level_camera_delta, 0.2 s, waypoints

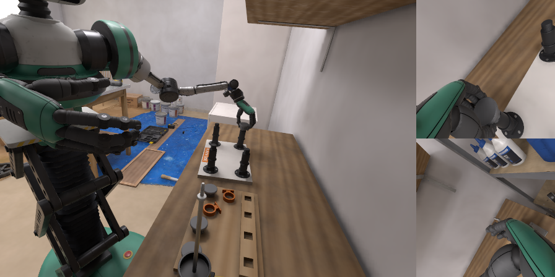R -136 93 303, 72 3 69, 63 39 -67, 96, tips 15 -12 123, 21 106 124, 4 106 125, -13 107 122, -28 104 102. L 223 360 974, 0 100 0, -85 0 53, 29, tips 15 -26 124, 22 -73 125, 4 -67 125, -12 -66 121, -28 -68 109. Base. Camera 503, 4 42 91, 100 -9 0

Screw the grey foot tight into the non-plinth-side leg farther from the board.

R501500500 L500502500499544500485t500487497i499508499m500505499r500499501l500500500 B500500500
